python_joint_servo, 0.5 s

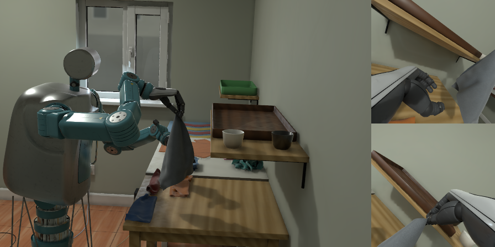R joints 103 31 -62 128 39 -102 72, 526 -81 392, 52 6 -85, 84 10 53, 0, tips 14 43 125, 20 52 126, 4 47 126. L joints 27 35 -18 117 69 -45 50, 516 93 182, -1 -93 -37, -100 3 -5, 37, tips 15 -21 124, 21 -73 126, 4 -73 126. Torso joints 224. Base. Camera 614 -1772 710, -4 98 -21, 100 4 4
right.servo_j([1.806, 0.541, -1.085, 2.241, 0.672, -1.778, 1.249])
right.gripper.move(0.000)
right.move_thumb(0.014, 0.043, 0.125)
right.move_index(0.020, 0.052, 0.126)
right.move_middle(0.004, 0.047, 0.126)
left.servo_j([0.469, 0.616, -0.319, 2.048, 1.198, -0.783, 0.870])
left.gripper.move(0.037)
left.move_thumb(0.015, -0.021, 0.124)
left.move_index(0.021, -0.073, 0.126)
left.move_middle(0.004, -0.073, 0.126)
torso.move(0.224)
base.move(0.000, 0.000, 0.000)

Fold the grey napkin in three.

right.servo_j([1.791, 0.566, -1.068, 2.245, 0.688, -1.724, 1.215])
right.move_thumb(0.017, 0.067, 0.116)
right.move_index(0.019, 0.034, 0.119)
right.move_middle(0.005, 0.041, 0.122)
left.move_thumb(0.015, -0.020, 0.125)
left.move_middle(0.004, -0.072, 0.126)
